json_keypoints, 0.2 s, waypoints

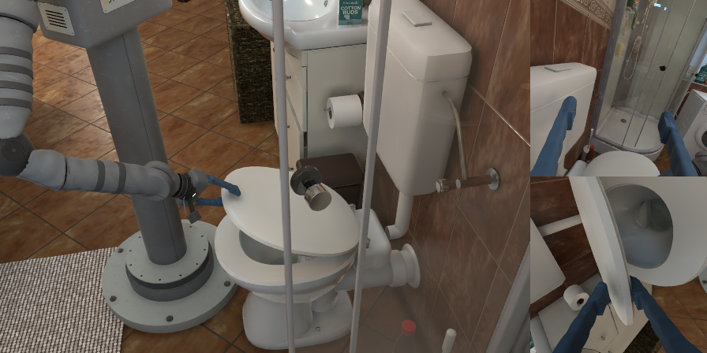R 383 -47 605, 32 72 -61, -49 -43 -76, 31. L 391 323 1063, 81 -58 -8, -57 -81 9, 124. Camera 1066 -864 1507, -44 65 -62, 85 53 -6
{"right": {"points": [344.1, -133.7, 678.2, 395.2, -36.5, 623.7, 370.2, -58.0, 585.4]}, "left": {"points": [294.2, 393.1, 1072.6, 350.1, 264.9, 1069.4, 432.9, 382.0, 1056.9]}}

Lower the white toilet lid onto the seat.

{"right": {"points": [322.2, -152.0, 616.5, 375.6, -54.0, 565.8, 351.9, -74.1, 526.6]}, "left": {"points": [294.2, 393.2, 1072.5, 350.1, 265.0, 1069.3, 432.9, 382.1, 1056.9]}}
